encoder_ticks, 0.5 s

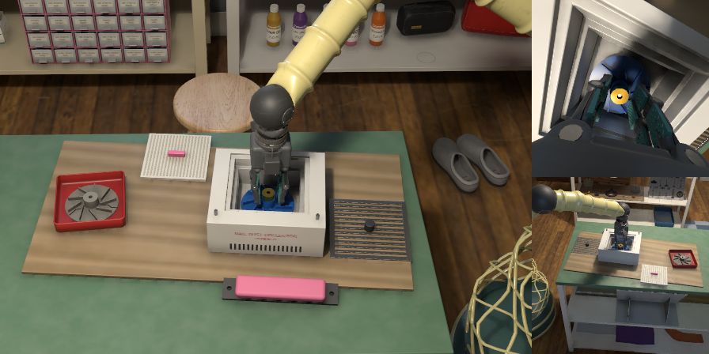R joints 125 5 48 84 133 63 135, 791 97 80, 1 0 -100, -98 -18 -1, 38. Torso joints 442. Base. Camera 698 1315 1332, 6 -71 -70, -99 -10 2
3467,2110,2593,3007,3560,2765,3580,38,442,0,0,2048

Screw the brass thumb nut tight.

3434,2137,2650,3008,3494,2801,3286,38,442,0,0,2048
